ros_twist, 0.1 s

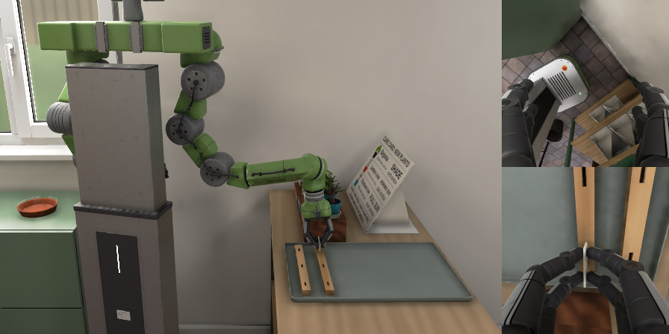R 88 -574 52, 3 -12 -99, -26 96 -12, 0, tips 19 -8 147, 18 8 147, -18 8 147, -18 -9 148. L 339 149 117, 0 0 -100, 87 -49 0, 126, tips 18 74 147, 18 -74 147, -18 -74 147, -18 74 147. Base. Camera -1424 -780 797, 91 26 -31, 27 -96 -1

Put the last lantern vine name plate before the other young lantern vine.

right_twist: {linear: {x: -0.010, y: -0.003, z: 0.084}, angular: {x: 0.00, y: 0.00, z: 0.00}}
right_gripper: {position: 0.000}
right_thumb: {thumb_x: 0.000, thumb_y: 0.057, thumb_z: -0.034}
right_index: {index_x: 0.000, index_y: -0.083, index_z: -0.045}
right_middle: {middle_x: 0.000, middle_y: -0.082, middle_z: -0.046}
right_ring: {ring_x: 0.000, ring_y: 0.085, ring_z: -0.045}
left_twist: {linear: {x: 0.000, y: 0.000, z: 0.000}, angular: {x: 0.00, y: 0.00, z: 0.00}}
left_gripper: {position: 0.126}
left_thumb: {thumb_x: 0.000, thumb_y: 0.000, thumb_z: 0.000}
left_index: {index_x: 0.000, index_y: 0.000, index_z: 0.000}
left_middle: {middle_x: 0.000, middle_y: 0.000, middle_z: 0.000}
left_ring: {ring_x: 0.000, ring_y: 0.000, ring_z: 0.000}
cmd_vel: {linear: {x: 0.000, y: 0.000}, angular: {z: 0.00}}
